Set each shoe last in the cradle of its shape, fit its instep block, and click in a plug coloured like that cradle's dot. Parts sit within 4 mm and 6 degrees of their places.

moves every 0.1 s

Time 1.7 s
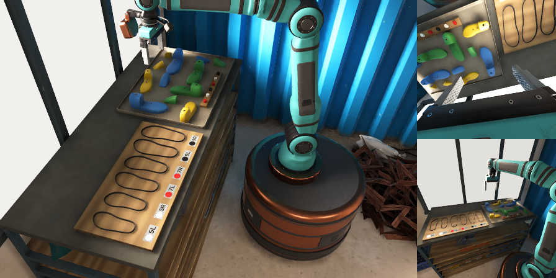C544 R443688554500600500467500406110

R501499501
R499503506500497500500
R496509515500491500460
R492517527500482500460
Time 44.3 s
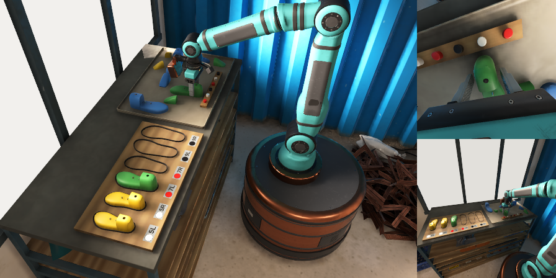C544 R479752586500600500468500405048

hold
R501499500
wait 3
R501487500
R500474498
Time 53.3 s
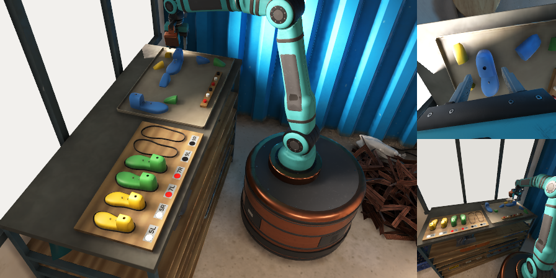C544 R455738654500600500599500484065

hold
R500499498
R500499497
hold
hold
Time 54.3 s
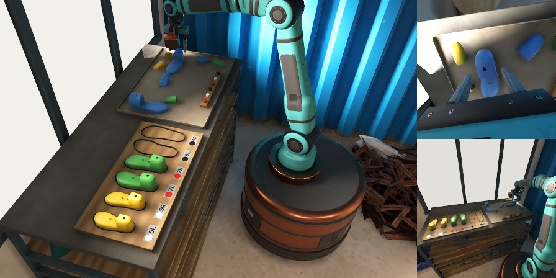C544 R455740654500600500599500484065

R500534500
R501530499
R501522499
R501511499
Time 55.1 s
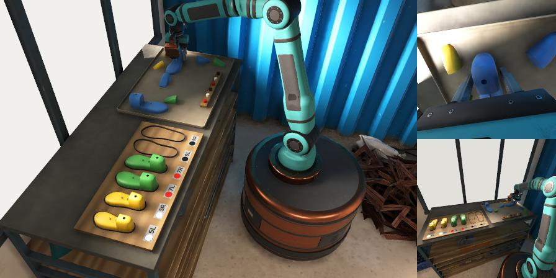C544 R455752654500600500599500484049

hold
hold
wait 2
R501486499
R501472497
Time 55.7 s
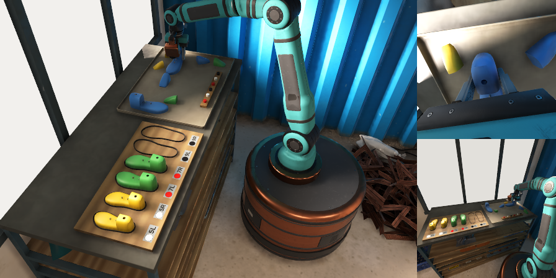C544 R455751654501600500599499484048

R501458488500501501500
R500453475500504501500
R499459454500508500500
R499468436500513500500
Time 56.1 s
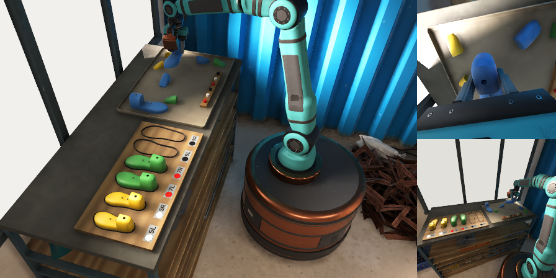C544 R455737645500600500598500478048

R499480421500517500500
R499487416500520500500
R499492413499522500500
R499494413499524500500
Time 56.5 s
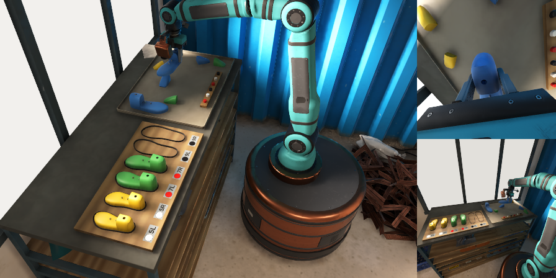C544 R455733617500600501590500457048

R499494413499526500500
R499495414499527500500
R499495414499528501500
R499495414499529501500
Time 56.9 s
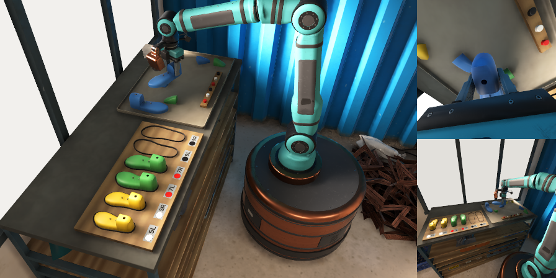C544 R455732589500600501572500431048

R499495414499530501500
R499495415499530500500
R499495415499530500500
R500495415499530500500
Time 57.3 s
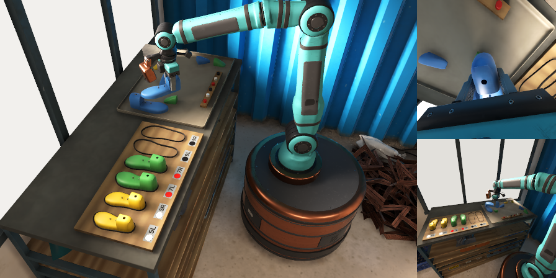C544 R455731561500600500545500411048

R499495415499529501500
R499495414499528501500
R499495414499527501500
R499496414499527500500
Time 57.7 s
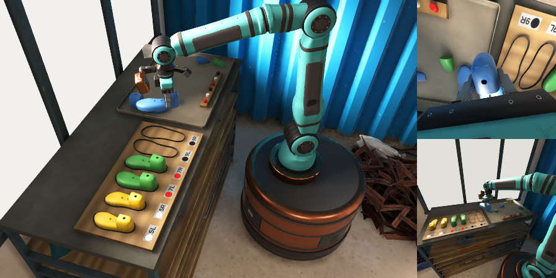C544 R455730533500600500514500401048

R499496414499525500500
R499497414499523500500
R499503415499520500500
R499511420499518500500
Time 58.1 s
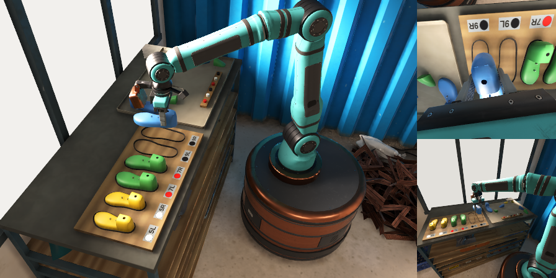C544 R455730505500600500488500401048

R499523436499513500500
R499534455500508500500
R500538476500504501500
R500536489
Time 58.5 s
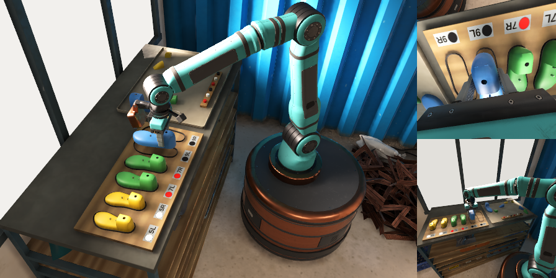C544 R455741490500600500479501402048

R501523497
hold
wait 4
R501498501
R501498502
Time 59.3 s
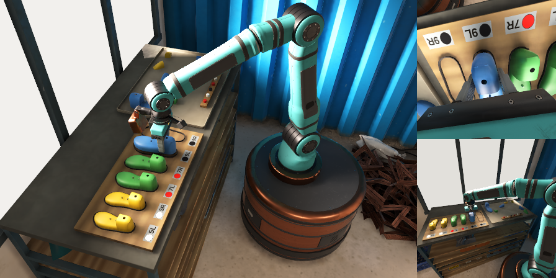C544 R455746489500600500478500402048

hold
hold
hold
R502500501
R502502501500501501500
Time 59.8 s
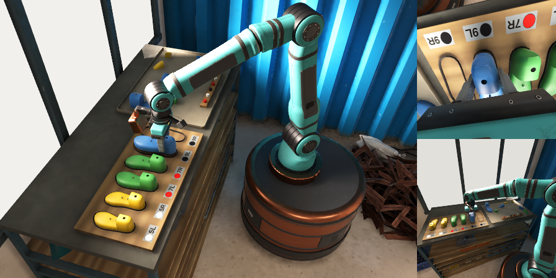C544 R455746490500600500478500402048

R502505501
R501507500
R501507500
R501507500
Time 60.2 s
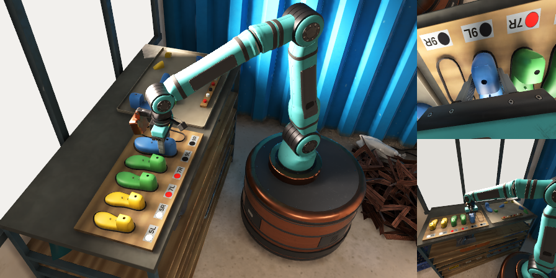C544 R455748490499600500478500403048

hold
hold
hold
R501499501500500500514
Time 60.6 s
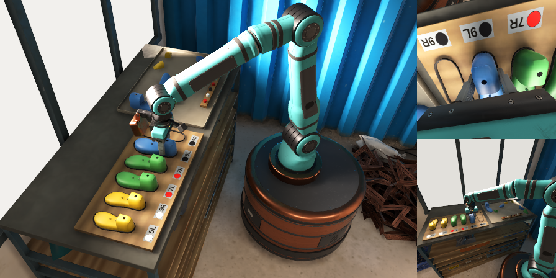C544 R455750490499600500478500403048

hold
hold
hold
R501497500
R501486500
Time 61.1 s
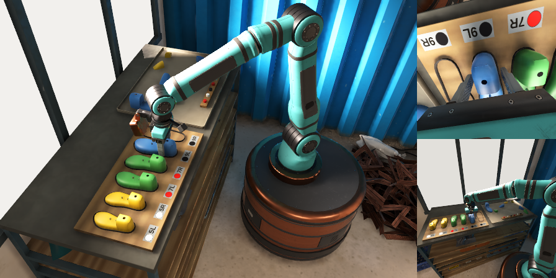C544 R455750490499600500478500403062

R501473501
R500457503500498500500
R498450508500495500504
R492452519500485500500
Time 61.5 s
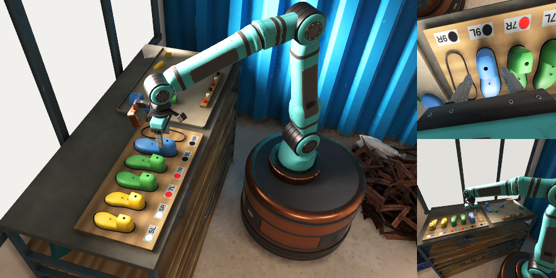C544 R454737491499600500481500402066

R487463531500475500500
R483477540500464500500
R481487542500457500500
R482494541500453500500
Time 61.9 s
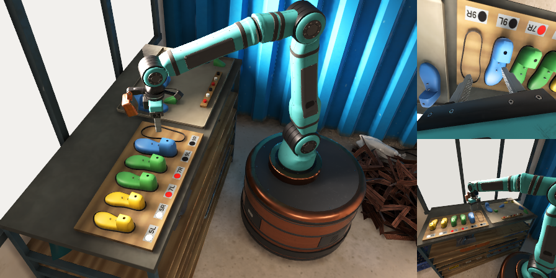C544 R448729503500600500521500402066

R483498539500452500500
R484500537500452500500
R485501536500451500500
R485501535500451500500
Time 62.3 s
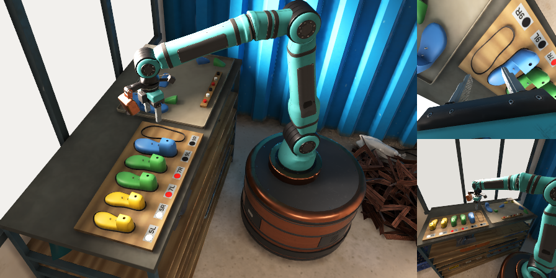C544 R442729515500600499570499428066

R486501534500451500500
R486501533500451500500
R486501533500451500500
R486501533501451501500
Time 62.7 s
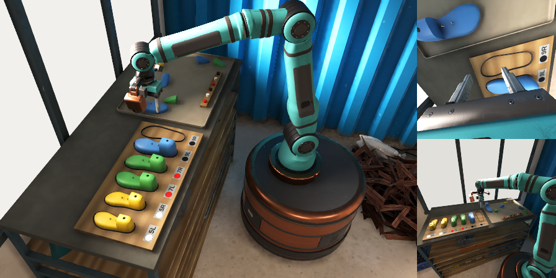C544 R437730526501600499597499477066

R486501533501452501500
R486501533500451501500
R486501534500451500500
R485502535500451500500
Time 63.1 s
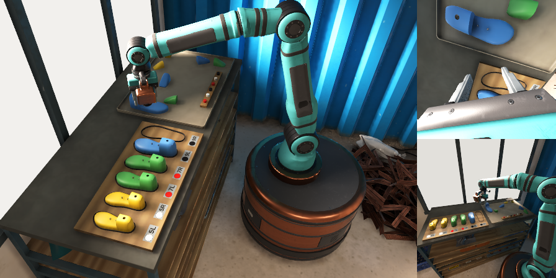C544 R432731537500600499595500532066

R485502536501452500500
R484503538501452500500
R483503540501452500500
R482506542500454500500
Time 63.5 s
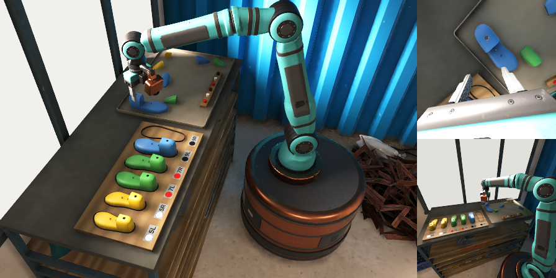C544 R426732549500600500563500577066

R481509542500458500500
R485513536500468500500
R489514527500478500500
R494511515501488500500
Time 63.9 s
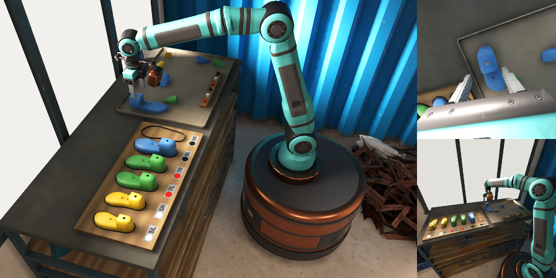C544 R420737561501600500532500595066

R498505507
hold
R501499501500500501500
hold
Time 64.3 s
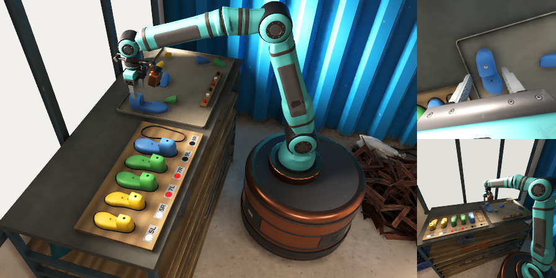C544 R420738561500600500529500596066

hold
hold
R501508500
R501519500
R501530500
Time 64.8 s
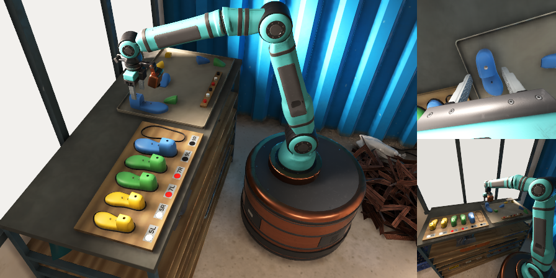C544 R420740561500600500529500596066

R501534500
R501530501
R501522501
R502512501
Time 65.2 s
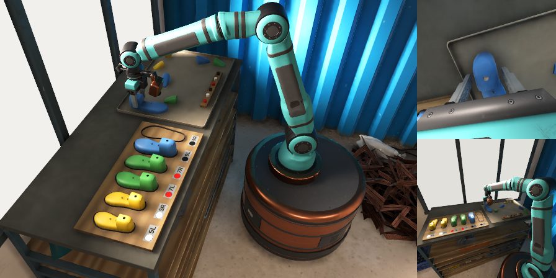C544 R419751561500600500529500596066

hold
hold
R501498500500500500468
hold
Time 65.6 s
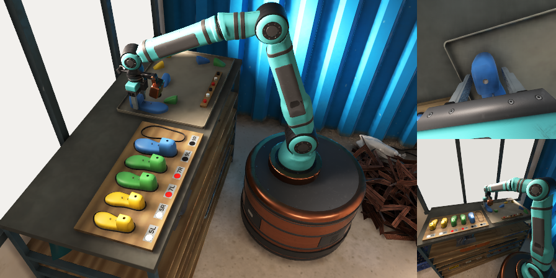C544 R420752561500600500529500596062

hold
hold
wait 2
R503487498500503500500
R507476494500507500500
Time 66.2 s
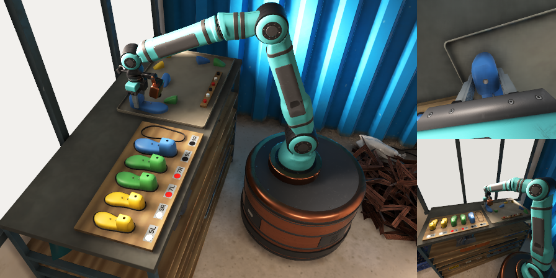C544 R420752561500600500530500596047

R514466485500518500500
R520465477500529500500
R523471472500540500500
R524478471500545500500
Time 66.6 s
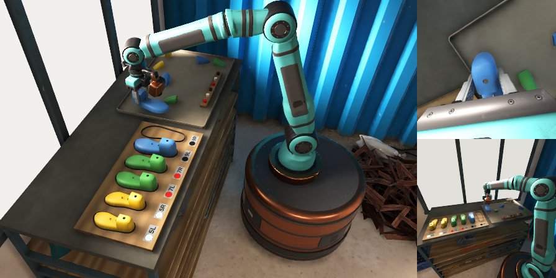C544 R424743556500600501550500587047

R523485473499547500500
R522489474499548500500
R520491476499548500500
R520491477500549500500
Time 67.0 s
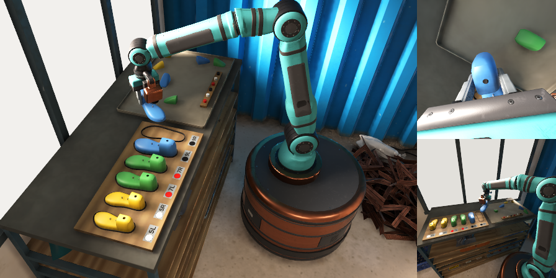C544 R432738546500600500591500542047

R519491478500549500500
R519492478500549500500
R518491478499548500500
R519491479499548500500
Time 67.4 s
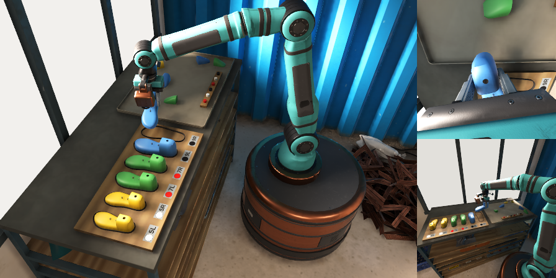C544 R438736539500600501599500487047

R519492479499548500500
R519492479500549500500
R519491478500549501500
R519491478500548501500
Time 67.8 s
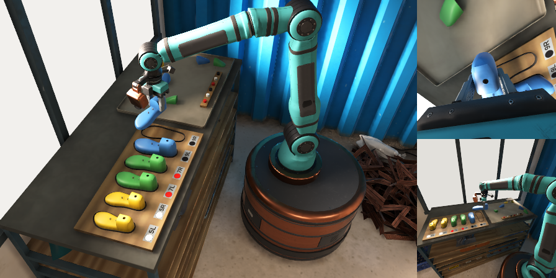C544 R443734533501600500581500442047

R519491477499548501500
R520491477499548500500
R521492475499548500500
R522494474500548500500
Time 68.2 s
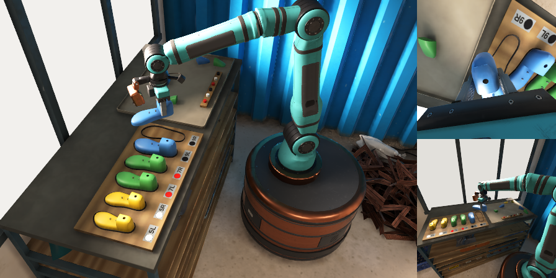C544 R451732524500600500532500405047

R524498472500547500500
R525504471500544500500
R522517474500536500500
R517529480500526500500
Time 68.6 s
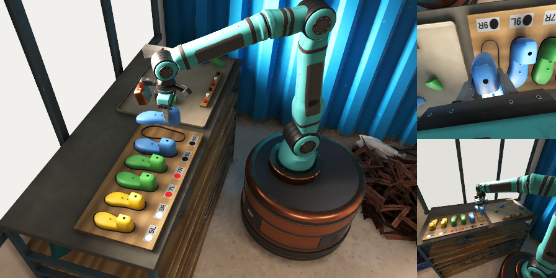C544 R458733515500600500481500402047

R511536488
R506533495499506500500
R502521499
R501510500
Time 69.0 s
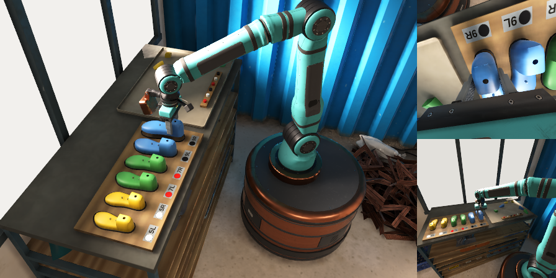C544 R461745512501600500469500405047

R501501501500500501500
hold
hold
hold
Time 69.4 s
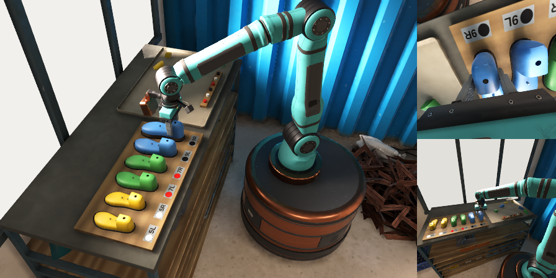C544 R461745512500600500469500405047

hold
R501498500
hold
R501498500500501500500
hold
R501499501
R501501501
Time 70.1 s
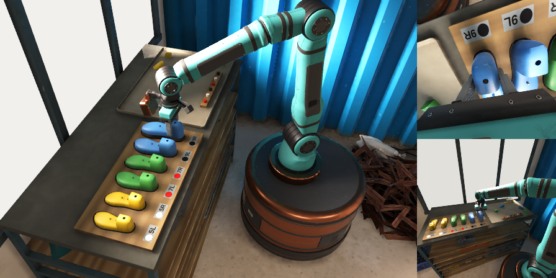C544 R461746512500600500469500405047

R501504501
R501506501
R501507501
R501507500
